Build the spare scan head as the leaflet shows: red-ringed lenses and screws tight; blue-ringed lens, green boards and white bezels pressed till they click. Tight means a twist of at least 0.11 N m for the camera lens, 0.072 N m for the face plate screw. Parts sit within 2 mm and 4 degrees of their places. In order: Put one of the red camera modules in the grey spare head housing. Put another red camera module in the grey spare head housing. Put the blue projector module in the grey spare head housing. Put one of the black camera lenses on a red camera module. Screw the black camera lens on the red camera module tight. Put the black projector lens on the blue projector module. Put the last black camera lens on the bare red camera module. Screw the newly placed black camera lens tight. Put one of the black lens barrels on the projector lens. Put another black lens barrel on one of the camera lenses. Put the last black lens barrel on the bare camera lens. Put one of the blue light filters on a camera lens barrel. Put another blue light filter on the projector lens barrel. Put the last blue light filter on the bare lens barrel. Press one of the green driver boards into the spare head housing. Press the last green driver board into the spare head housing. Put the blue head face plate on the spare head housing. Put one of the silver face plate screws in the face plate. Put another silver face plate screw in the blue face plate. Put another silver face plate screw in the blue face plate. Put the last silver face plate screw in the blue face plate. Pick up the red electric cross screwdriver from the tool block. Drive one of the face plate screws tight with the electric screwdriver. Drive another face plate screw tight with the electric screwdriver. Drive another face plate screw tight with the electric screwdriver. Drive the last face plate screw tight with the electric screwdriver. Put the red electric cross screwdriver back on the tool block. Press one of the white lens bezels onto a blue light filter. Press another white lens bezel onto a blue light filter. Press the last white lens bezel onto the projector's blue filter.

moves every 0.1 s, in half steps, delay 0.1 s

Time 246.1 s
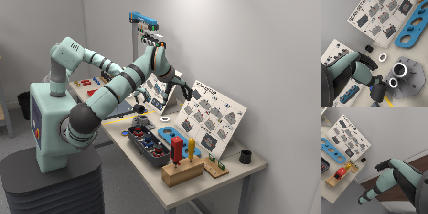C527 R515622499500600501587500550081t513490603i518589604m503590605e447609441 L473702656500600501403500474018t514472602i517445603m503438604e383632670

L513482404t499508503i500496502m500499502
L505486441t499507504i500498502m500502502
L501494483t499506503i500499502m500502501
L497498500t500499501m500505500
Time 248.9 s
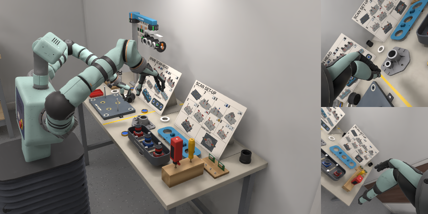C527 R491622519500600501586500551081t513490603i518589604m503590605e423609460 L450699660500600500404500473000t512465605i518458605m503459605e366628686

hold
hold
hold
hold
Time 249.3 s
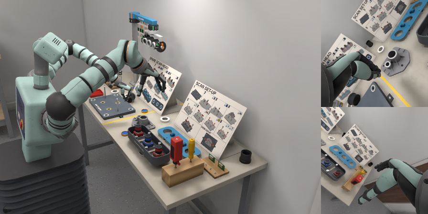C527 R492622519500600501586500551081t513490603i518589604m503590605e423609460 L451699660500600500404500473000t512465605i518458605m503459605e366628686

hold
hold
hold
hold
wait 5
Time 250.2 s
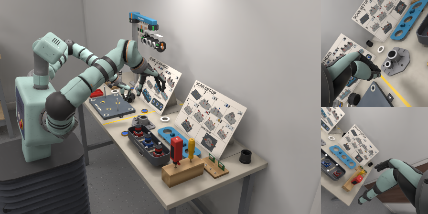C527 R491622519500600501586500551081t513490603i518589604m503590605e423609460 L451699660500600500404500473000t512465605i518458605m503459605e366628686

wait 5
L498498513511508503500t500499499i500499500m500498500
L497498532522514504500t500513501i501486502m500486502
L497500562529518506500t500529501i501470502m500471502
L496502590534520504500t501533500i500465500m500469501
